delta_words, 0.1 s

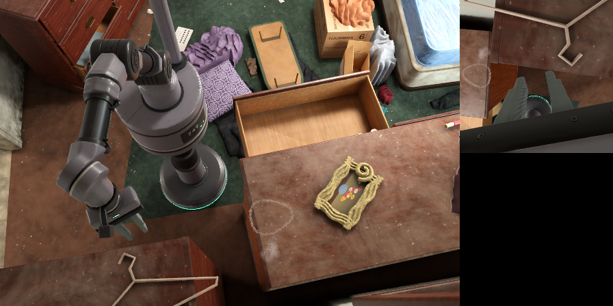R -273 914 161, 14 96 -22, -87 1 -49, 29. Camera 1705, -4 93 37, 100 4 0

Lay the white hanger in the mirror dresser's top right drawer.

R left 27 down 11 near 41 tipnear 2 cw 2
